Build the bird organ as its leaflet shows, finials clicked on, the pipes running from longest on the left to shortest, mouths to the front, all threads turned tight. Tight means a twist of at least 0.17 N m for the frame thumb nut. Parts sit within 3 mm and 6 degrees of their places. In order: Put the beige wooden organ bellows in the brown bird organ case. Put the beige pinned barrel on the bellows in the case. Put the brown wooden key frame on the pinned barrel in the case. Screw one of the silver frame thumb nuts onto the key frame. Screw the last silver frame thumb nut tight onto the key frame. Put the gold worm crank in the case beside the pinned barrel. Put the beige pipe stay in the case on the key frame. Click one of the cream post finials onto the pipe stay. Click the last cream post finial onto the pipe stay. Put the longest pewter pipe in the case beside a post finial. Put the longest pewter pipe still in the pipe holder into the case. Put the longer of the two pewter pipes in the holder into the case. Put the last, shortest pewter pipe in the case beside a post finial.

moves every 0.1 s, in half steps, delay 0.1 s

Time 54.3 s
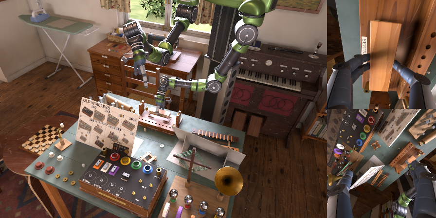C540 R478653494507599493465509593126t500425645i512574647m488574647e501660563 L503770565500600500463500407042t500531645i512471646m488471646e593704559

hold
hold
hold
hold
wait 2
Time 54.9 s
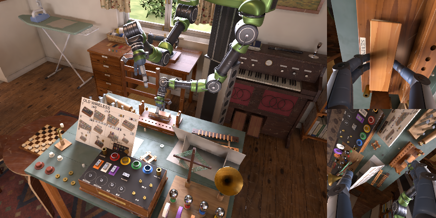C540 R478653494507599493465509593126t500425645i512574647m488574647e501660563 L503772565500600500462500407042t500531645i512471646m488471646e593703559

hold
hold
hold
L499502498
hold
L499500498
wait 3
L503506497
L505508495
L503516495
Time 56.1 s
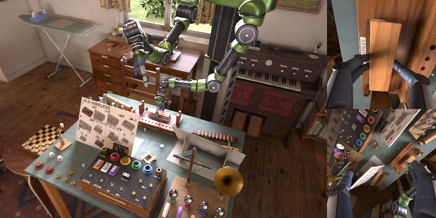C540 R478653494507599493465509593126t500425645i512574647m488574647e501660563 L503772566500600500462500407042t500531645i512471646m488471646e592703559

L501522494
L501524496
L499520498
L500514498
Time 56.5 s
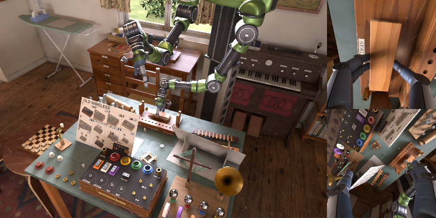C540 R478653494507599493465509593126t500425645i512574647m488574647e501660563 L503775565500600500462500407042t500531645i512471646m488471646e592703559

hold
hold
hold
Rt500504500i500496500m500496500 Lt500485496i500511497m500511497
Rt500512500i500488500m500488500 Lt500495499i500504499m500504499
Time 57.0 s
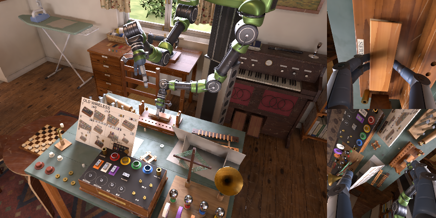C540 R478653494507599493465509593126t500425645i512574647m488574647e501660563 L503776565500600500462500407042t500531645i512471646m488471646e592703559

Rt500512500i500489500m500489500 Lt500501500i500499500m500499500
Rt500511499i500490499m500490499 Lt500502500i500498500m500498500
Rt500511500i500489500m500489500 Lt500503500i500497500m500497500
Rt500512500i500489500m500489500 Lt500504500i500496500m500496500
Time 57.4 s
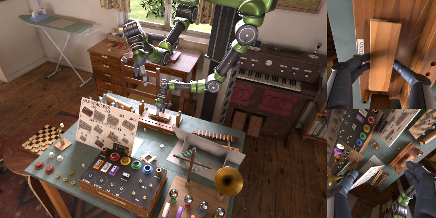C540 R478653494507599493465509593105t500438646i512561647m488561647e501660563 L503776565500600500462500407046t500533645i512469646m488469646e592703559

Rt500512500i500488500m500488500 Lt500505500i500495500m500495500
Rt500512500i500489500m500489500
Rt500501500i500499500m500499500
Rt500506500i500495500m500495500
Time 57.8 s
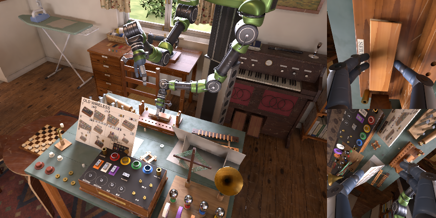C540 R478653494507599493465509593077t500453646i512547647m488547647e501660563 L503776565500600500462500407056t500537645i512465646m488465646e592703559

Rt500503500i500497500m500497500
Rt500505500i500495500m500495500
Rt500504500
Rt500512498i500491499m500491499
Rt500504500i500497500m500497500 L499498496
